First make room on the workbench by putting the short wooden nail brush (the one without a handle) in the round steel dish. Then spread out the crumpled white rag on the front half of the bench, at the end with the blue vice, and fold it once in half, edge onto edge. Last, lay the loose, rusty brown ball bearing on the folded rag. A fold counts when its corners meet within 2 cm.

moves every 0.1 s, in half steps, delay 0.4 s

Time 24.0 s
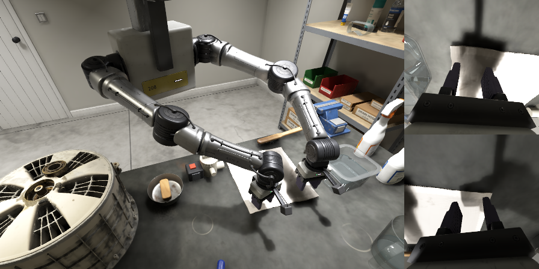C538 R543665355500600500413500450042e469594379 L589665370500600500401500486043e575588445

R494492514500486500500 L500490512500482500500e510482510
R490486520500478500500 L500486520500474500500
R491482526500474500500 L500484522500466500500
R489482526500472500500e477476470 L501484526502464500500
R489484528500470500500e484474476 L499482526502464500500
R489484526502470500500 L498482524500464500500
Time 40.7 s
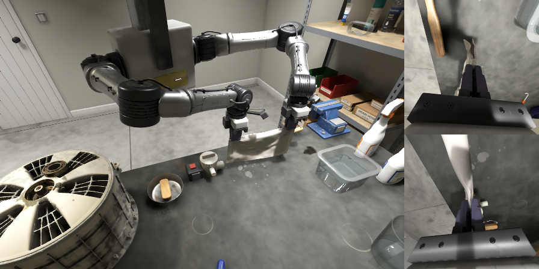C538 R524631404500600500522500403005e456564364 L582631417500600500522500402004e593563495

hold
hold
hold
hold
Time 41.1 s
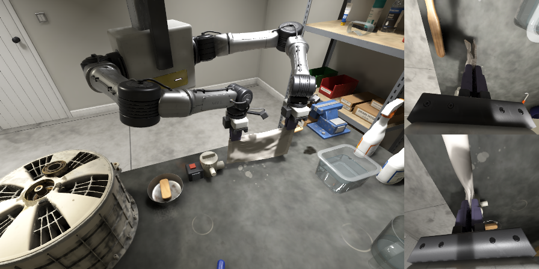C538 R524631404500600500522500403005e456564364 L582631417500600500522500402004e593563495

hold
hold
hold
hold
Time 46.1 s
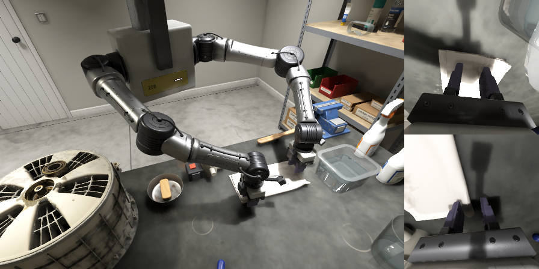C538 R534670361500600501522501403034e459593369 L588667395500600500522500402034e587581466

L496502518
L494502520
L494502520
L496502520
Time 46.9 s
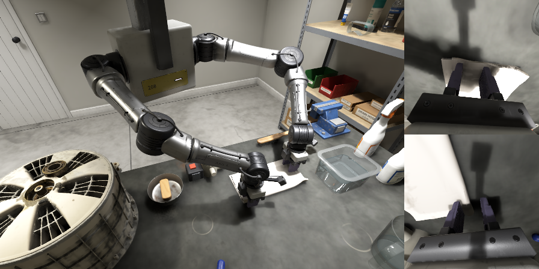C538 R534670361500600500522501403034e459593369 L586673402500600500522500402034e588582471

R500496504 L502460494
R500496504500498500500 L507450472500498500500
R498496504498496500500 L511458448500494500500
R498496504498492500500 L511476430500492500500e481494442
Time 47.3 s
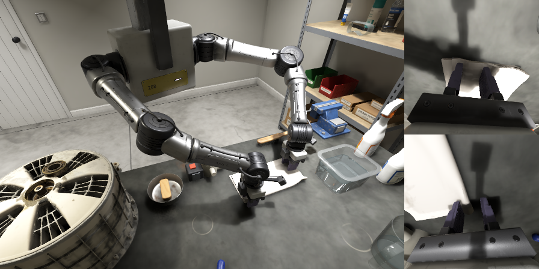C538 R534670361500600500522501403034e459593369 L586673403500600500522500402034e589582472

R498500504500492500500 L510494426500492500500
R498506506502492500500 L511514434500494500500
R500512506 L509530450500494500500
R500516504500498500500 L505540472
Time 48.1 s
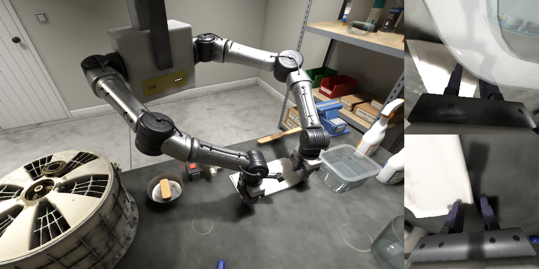C538 R534671363500600500529500404034e459593369 L589667384499600500529501404034e583583456

R500502500 L500504500
R500502500500500500466 L500502500500500498466
hold
hold
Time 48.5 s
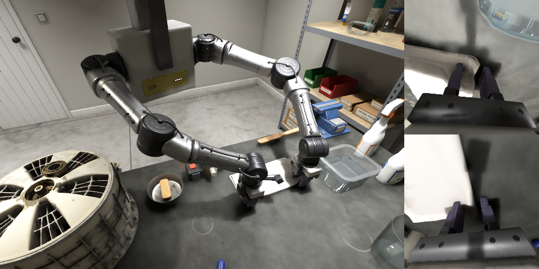C538 R534674363500600500529500404034e459595370 L590673383499600500529500404034e580588453

R500502500
hold
hold
hold
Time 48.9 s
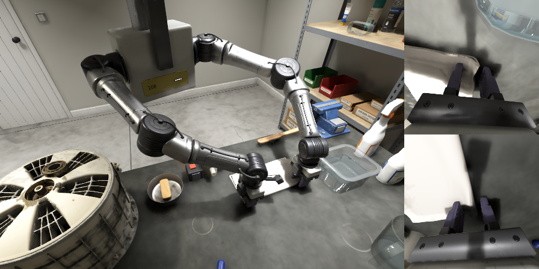C538 R534674363500600500529500404033e459595370 L590674383500600500529500404030e580588453

hold
hold
hold
R492488516 L494488518
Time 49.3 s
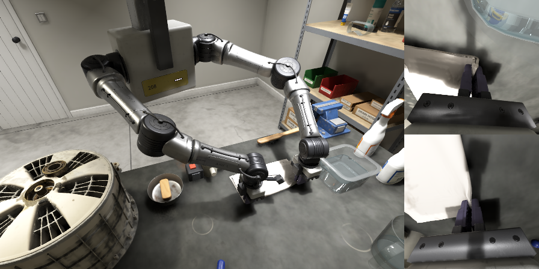C538 R534673363500600500529500404005e459595370 L590673382500600500529500404005e580588453

R487470534 L489470536
R485456546e483456474 L487456550e529454549
R485448552e490452478 L487448552e529450553
R487444550 L487444550e527456559
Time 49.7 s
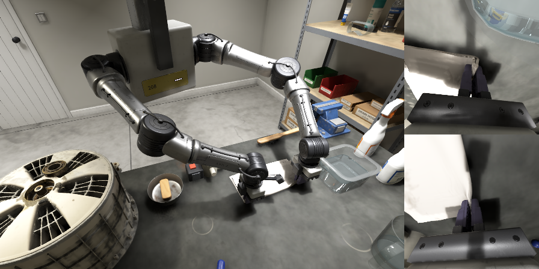C538 R534673363500600500529500404005e459595370 L590673382500600500529500404005e580588453

R485444550 L485444552e523458558
R485444552 L485444552
R485444552 L485444552
R485448552 L485448552
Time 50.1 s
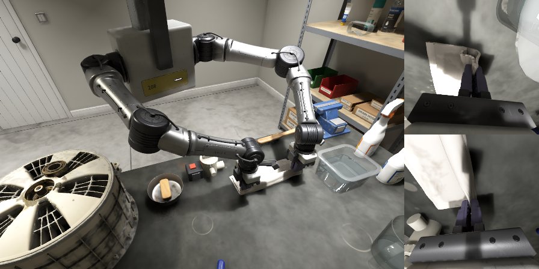C538 R531663373500600500529500404004e456587365 L587663392501600500529500404005e586579463

R485446550 L485446550
R487454546 L489452544
R491462536 L491462536
R494478520 L494478520
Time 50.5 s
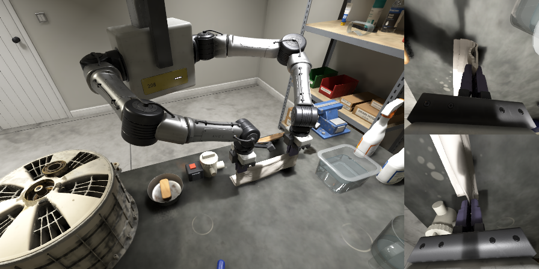C538 R528651384500600500529500404004e455578363 L584652404500600500529500404005e591571475

L498492506
R500500500
hold
hold
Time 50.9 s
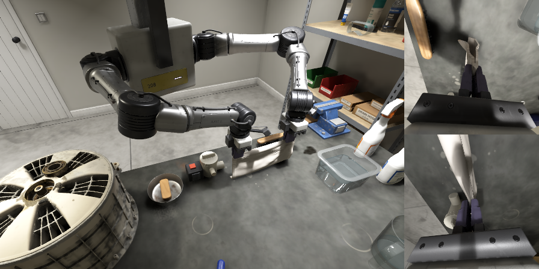C538 R526642393500600500529500404004e454571362 L582642412500600500529500404005e593567487

hold
hold
hold
hold
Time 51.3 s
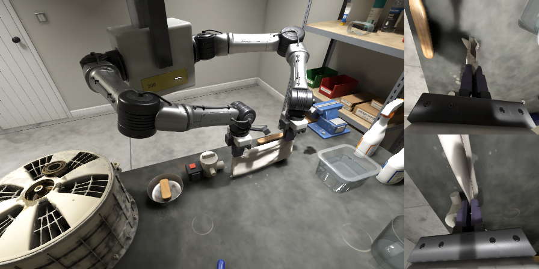C538 R526642393500600500529500404004e454571362 L582642412500600500529500404005e593566488

hold
hold
hold
hold
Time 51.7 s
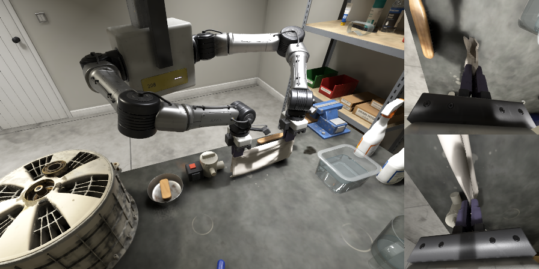C538 R526642393500600500529500404004e454571362 L582642412500600500529500404005e593566488

hold
hold
hold
hold
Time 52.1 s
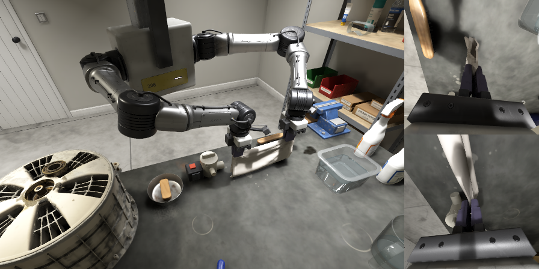C538 R526642393500600500529500404004e454571362 L582642412500600500529500404005e593566488

R502514494 L502516492
R504530488 L506532482
R508542476 L507544470
R511546464 L511546464
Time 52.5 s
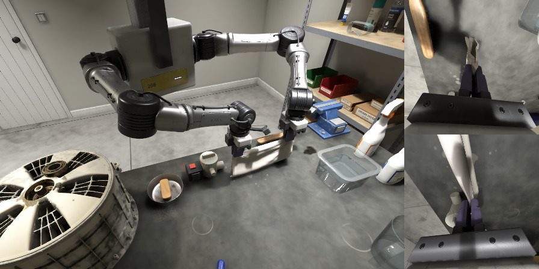C538 R526642393500600500529500404004e454571362 L581642412500600500529500404005e593566488

R513550454 L513550460
R515550450 L513550458
R517552448 L513550456
R517552446 L513550456e483528448
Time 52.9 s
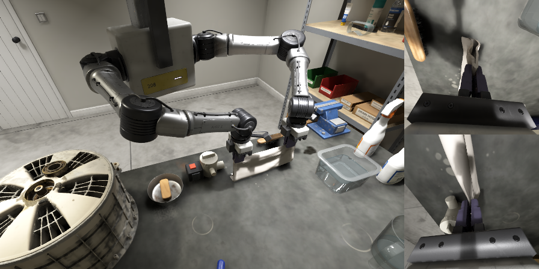C538 R527649389499600500529500404004e454575362 L583649408500600500529500404005e592569483

R517550448e510532516 L515548458e481528448
R515548450e512530518 L513546460e479530452
R513540460 L511540464e479530458
R509532470 L509532472e483528470
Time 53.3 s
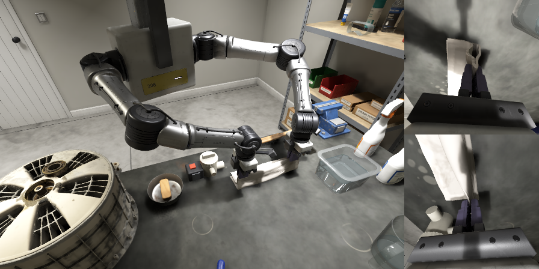C538 R530660379499600500529501404004e455583364 L586660399500600501529501404005e590576473

R506518484 L506518484e490514482
hold
hold
R500500500
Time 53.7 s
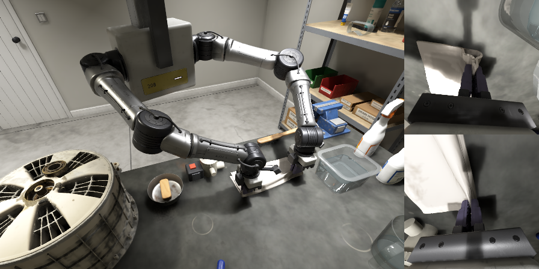C538 R533669369499600500529501404004e458590368 L588669391500600500529500404005e585582462

R500500500500500500513 L500500500500500500512
R500500498
R500500496500500500529 L500500498500500500529
R500498492 L498500494
R500498488 L498498492
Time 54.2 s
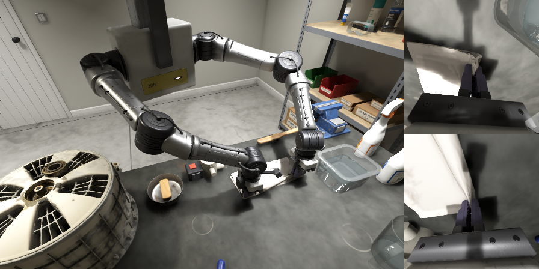C538 R533671368500600500529500404004e459592369 L589671389500600500529500404005e584584460

R502498486 L500498490
R502500486 L502500490
R504500490 L502500494
R502500492 L500500496
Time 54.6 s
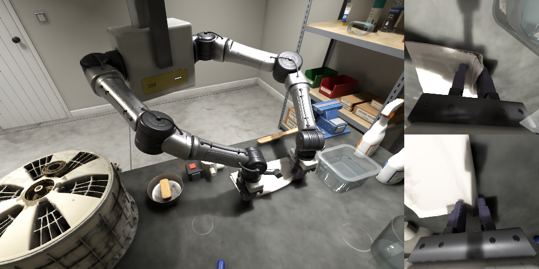C538 R534670366500600500529500404031e459592369 L588671388500600500529500404029e584584460

R502500496 L500500498
hold
hold
hold
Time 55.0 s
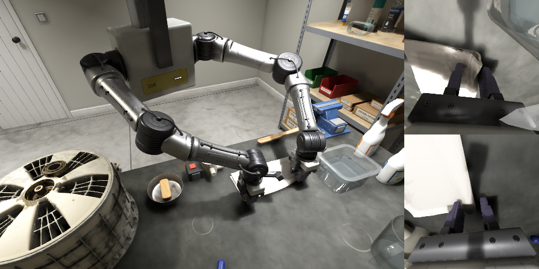C538 R534670364500600500529500404033e459592369 L589670387500600500529500404034e583584458

R494476500500504500500 L500474502
R486448498500510500500 L500446504
R478420492500516500500 L500418504
R474406495500520500503e461432457 L500404510e517444530
R464400493500524500500e459424459 L506400524e523438542
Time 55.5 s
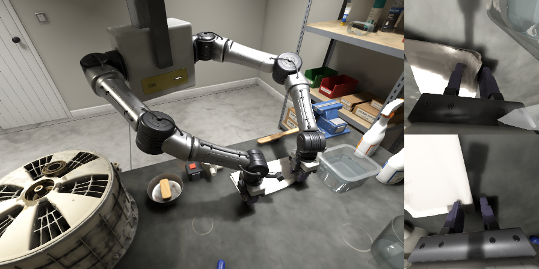C538 R534670363500600500529500404033e459592370 L589670387500600500529500404034e583585458

R456404493500526500507 L513404542e523444556
R444412489502530500500 L521416560
R432422487502532500513 L526432573
R422432484502534502500 L532448585
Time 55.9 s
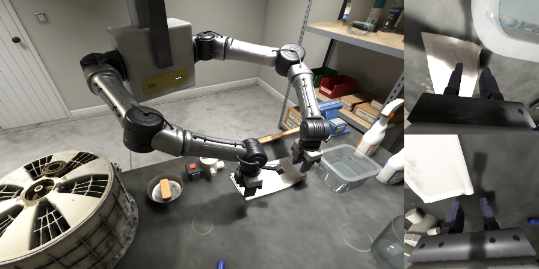C538 R530655363500600500519500402033e453582362 L589655388500600500529500404034e586576463

R416440484500536502507 L534456591
R412448482500538500500 L536460593
R410450480502538500507e410458478 L536460591e504484594
R410452480502538502500 L536462589
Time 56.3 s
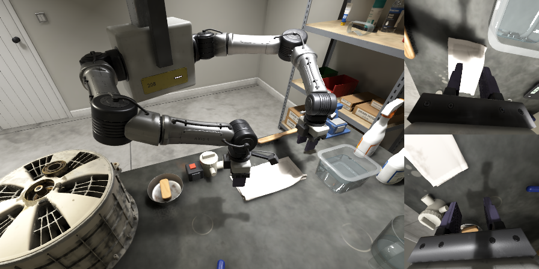C538 R518636360501600500498500400047e440568354 L593637400500600500529500404034e591566478

R412452480500538502506 L534464583
R410456482500538500500 L525472563
R408458484500538500505 L515482542
R408462486500536502500e408472504 L506492518
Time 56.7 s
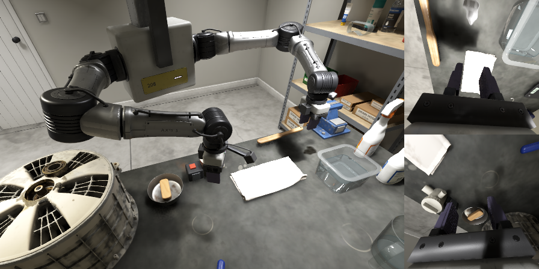C538 R500624357501600500471500404061e421559347 L600628419500600500529500404034e593562498

R410464488500536500504
R408468490498538500500
R406470492498538500504
R406474496498536500500 L500500500
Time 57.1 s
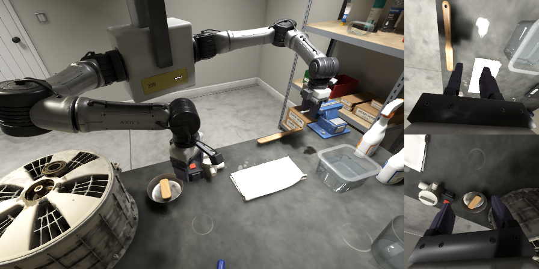C538 R481615353501600499446500416072e401553346 L606621433500600500529500404034e592562513

R406478498498536500500
R406482500496536500500e405500532
R404484502496536500504e405504538
R404486504496536500500e401512544
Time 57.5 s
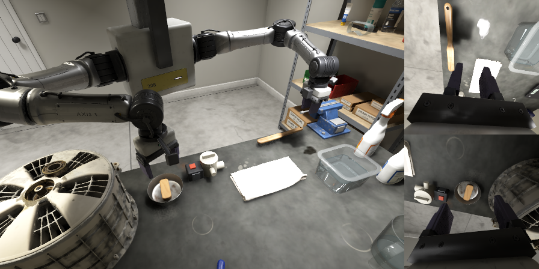C538 R461608351501600498425499434080e380549349 L606621434500600500529500404034e592563513

R402490504496536500500
R402492506494536498500
R402494508494536498500
R402498510496536500500
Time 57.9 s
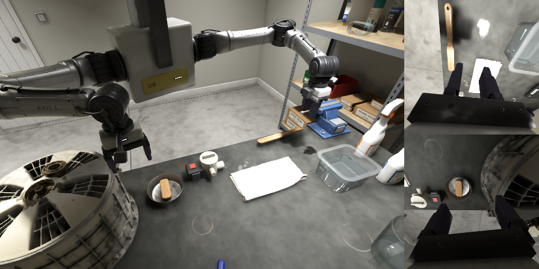C538 R441603351501600495410498456084e359550356 L606621434500600500529500404034e592562513

R402498512496536500500
R402500512494536500500
R400500512494536500500
R402500512494536500500
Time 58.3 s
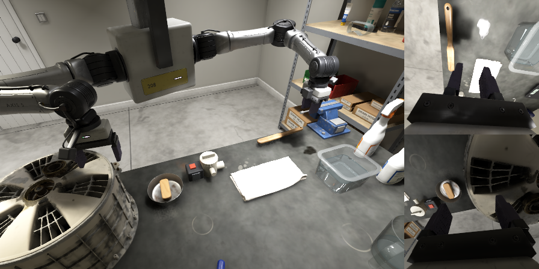C538 R420601353500600491402499481084e339557368 L606621434500600500529500404034e592563513

R406500512496534500500
R424500510496528500500e465552569
R444500507496520500500
R472500503498510500500
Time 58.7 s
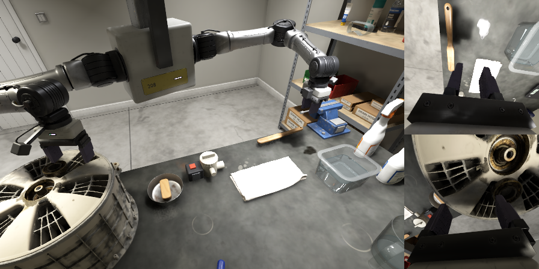C538 R399601355498599487400499508084e323568384 L606621434500600500529500404034e592563513

hold
hold
hold
R500516496
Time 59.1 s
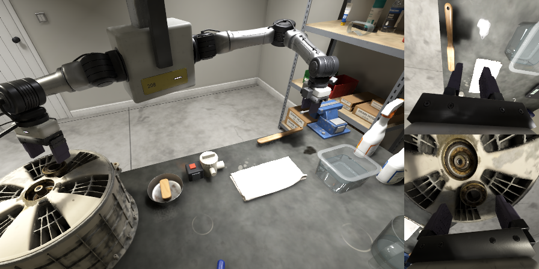C538 R383601358496599485404500529084e314579399 L606621434500600500529500404034e592563513

R500534494
R502544492498500500500
R502546490
R502542490
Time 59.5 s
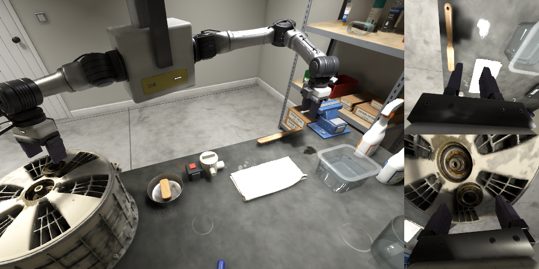C538 R381601358495599485405500530084e314580400 L606621434500600500529500404034e592563513

R500534494
R500518498
R500516498500502502460
R500514498500502504460
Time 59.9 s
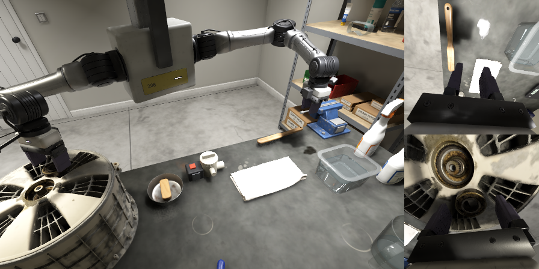C538 R382610356495599484405500530084e313580402 L606621434500600500529500404034e592563513

R500514498500502504460
R500514498500502506500
R494512500500502508460
R488512502502502508460
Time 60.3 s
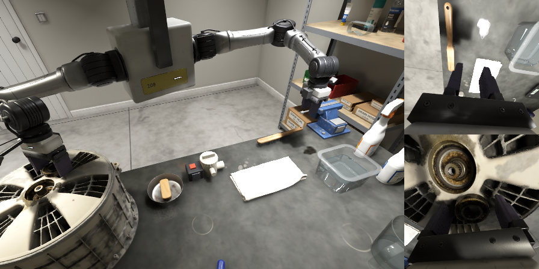C538 R382613355498599484404503529083e313580403 L606621434500600500529500404034e592562513

R492510502502502506490
R498508500500502504490
R500508500500500502490
R500508500500500502500
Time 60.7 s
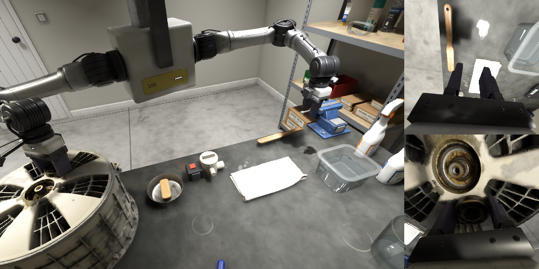C538 R383613355498599483404503529062e313580403 L606621433500600500529500404034e592563513

hold
hold
hold
hold
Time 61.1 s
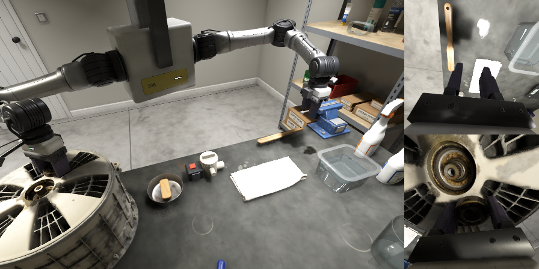C538 R382613355496599483405501530061e313580402 L606621434500600500529500404034e592563513

R510482502e506502486
R526458503
R556440501
R578438498
R598458494
R608484492
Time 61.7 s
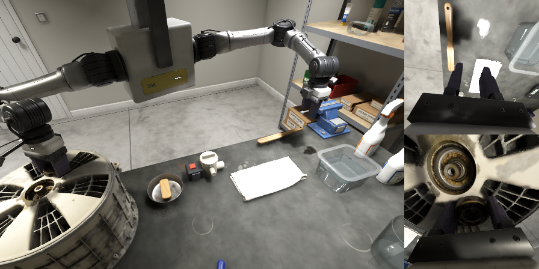C538 R382612355496599484405501530061e314580401 L606621434500600500529500404034e592563513

R612500492
R612502492
R612504492e602436422
R614506494e609442430
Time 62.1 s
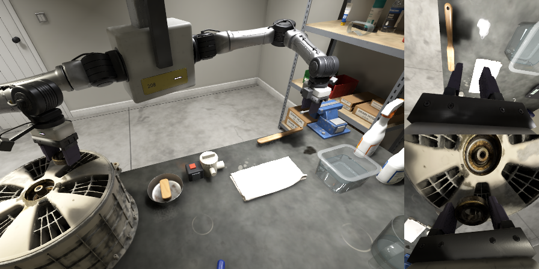C538 R398601355495598483405500530061e322568385 L606621434500600500529500404034e592562513

R614506496500498498500
R612510500502494498500
R612514506502492498500
R612518510502490500500
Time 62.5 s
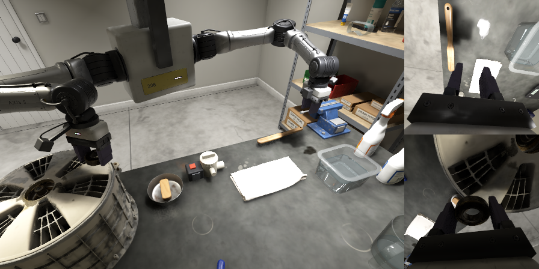C538 R421602353495599484405500530061e342554365 L606621434500600500529500404034e592563513

R610520514502488500500e617486470
R608522518504486498500
R606526522504484498500
R607530526504482500500
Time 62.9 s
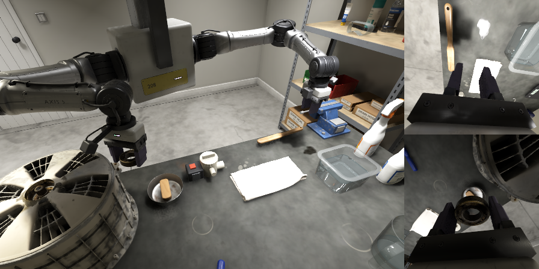C538 R445604353496599484404500527061e367547353 L606621434500600500529500404034e592563513

R607532530504480500500
R603534532504478500500e606518502
R601536534504476500500e602520508
R599538538506476498500e602526514
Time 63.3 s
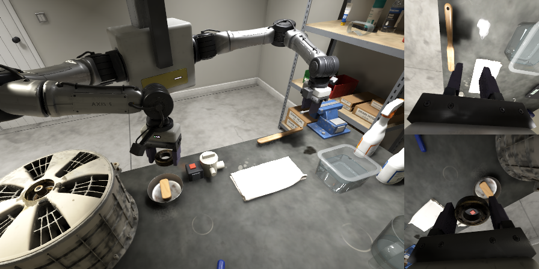C538 R468609357497599487402499517061e391546348 L606621434500600500529500404034e592563513

R599538540506476498500e596532518
R597538540506474500500e597536524
R597540540506474500500e595538530
R597540542506474500500e593540536
